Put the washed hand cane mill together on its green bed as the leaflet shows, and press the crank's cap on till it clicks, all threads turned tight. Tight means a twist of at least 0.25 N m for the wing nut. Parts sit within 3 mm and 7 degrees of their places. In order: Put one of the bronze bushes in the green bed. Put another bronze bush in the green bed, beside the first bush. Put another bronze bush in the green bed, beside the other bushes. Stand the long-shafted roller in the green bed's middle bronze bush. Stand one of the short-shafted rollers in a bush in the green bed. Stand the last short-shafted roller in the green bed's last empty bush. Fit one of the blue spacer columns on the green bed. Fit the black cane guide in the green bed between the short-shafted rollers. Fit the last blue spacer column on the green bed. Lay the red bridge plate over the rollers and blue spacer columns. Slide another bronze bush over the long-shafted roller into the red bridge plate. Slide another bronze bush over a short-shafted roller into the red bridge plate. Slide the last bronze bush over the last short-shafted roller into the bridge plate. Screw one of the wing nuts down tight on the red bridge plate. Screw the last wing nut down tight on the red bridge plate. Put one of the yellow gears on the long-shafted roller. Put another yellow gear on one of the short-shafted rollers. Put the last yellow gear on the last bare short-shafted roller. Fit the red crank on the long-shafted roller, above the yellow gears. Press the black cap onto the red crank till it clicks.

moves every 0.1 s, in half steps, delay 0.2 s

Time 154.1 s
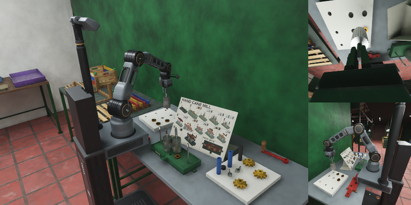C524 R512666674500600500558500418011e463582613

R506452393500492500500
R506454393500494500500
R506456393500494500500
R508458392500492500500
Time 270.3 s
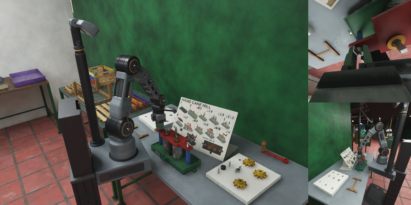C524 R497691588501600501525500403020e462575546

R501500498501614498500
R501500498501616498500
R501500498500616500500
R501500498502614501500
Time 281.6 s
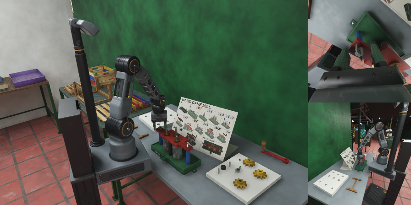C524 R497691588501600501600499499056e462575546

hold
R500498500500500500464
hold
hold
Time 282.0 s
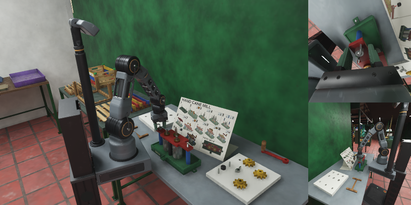C524 R497691588501600501596499528040e462575546

hold
hold
R500500500500542500500
R500500500500586500492
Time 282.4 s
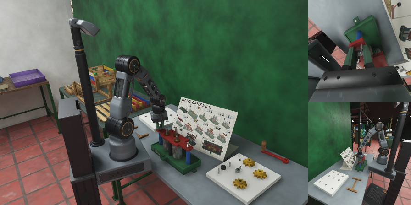C524 R497691588501600501596499528020e462575546

R500500500502606501500
R502500501502606501500
R502500501502606501500
R502500501500606500500
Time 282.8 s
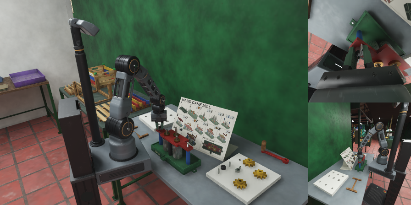C524 R497691588501600500599499489020e461575546

R502500501500608500500
R503500499502608501500
R503500499502606501500
R503500499501606498500
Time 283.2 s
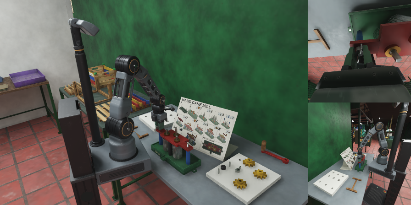C524 R496691588501600500555500417020e462575546

R503500499501608498500
R503500499500608500500
R504500498502608501500
R504500498501606498500
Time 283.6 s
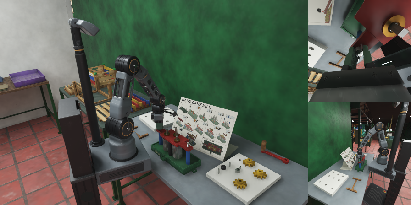C524 R496691588501600501481501402020e462575546

R502500497501606498500
R502500497500606500500
R502500497500608500500
R502500497500608500500
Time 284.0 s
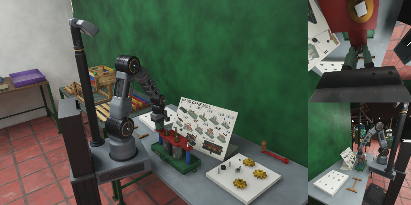C524 R497691588501600501418501443020e462575546

R502500497500608500500
R502500497500600500536
R500500496500564500500
hold
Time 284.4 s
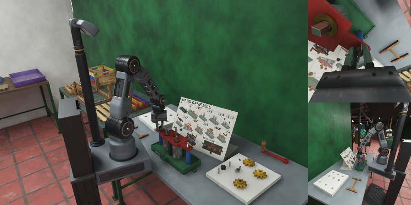C524 R497691588501600501402501518020e462575546

hold
hold
hold
hold
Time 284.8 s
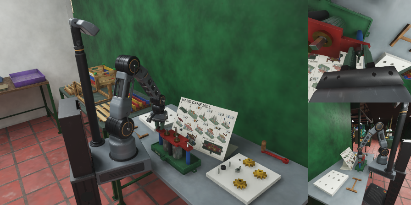C524 R497691588501600501411500545027e462575546

hold
hold
hold
R500500500500494500500
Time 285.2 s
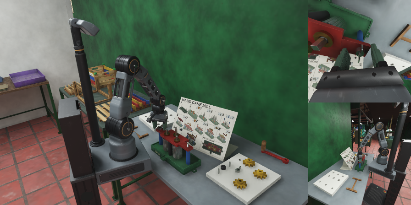C524 R497691588501600501410500544056e462575546

R500500500500456500500
R500500500498412499500
R500500500498390499500
R500500500500388500500
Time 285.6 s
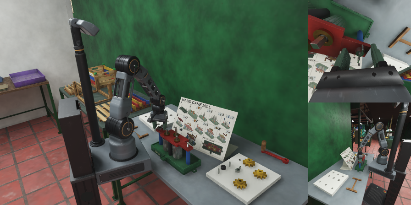C524 R497691588501600501406501533056e462575546

R500500500500388500500
R500500500500386500500
R500500500498386499500
R502500501498388499500
